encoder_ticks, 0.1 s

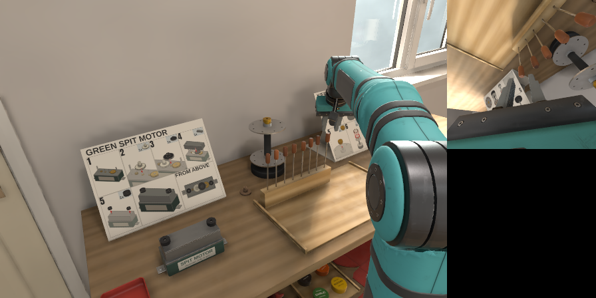R joints 30 -4 98 1 62 -1, 623 -318 239, 36 -18 -91, 49 87 2, 29. Base. Camera -115 295 651, 85 -27 -46, -34 -94 -8
2388,2002,3160,2063,2757,2036,29,0,0,2048

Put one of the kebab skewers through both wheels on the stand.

2388,2011,3172,2063,2737,2036,29,0,0,2048
